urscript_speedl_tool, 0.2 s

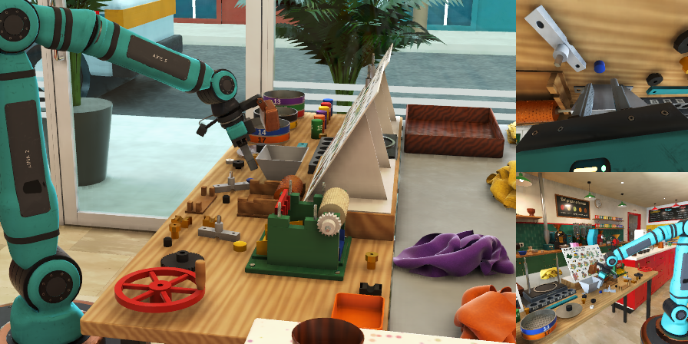R -13 576 1933, 40 91 4, -12 1 99, 32. Base. Camera 1414, 0 30 96, 100 -1 0

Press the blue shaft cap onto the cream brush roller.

speedl(in_tool([0.001, 0.000, -0.002, 0.00, 0.00, 0.00]), a=5)
rq_move(181)
set_base([0.000, 0.000, 0.00])
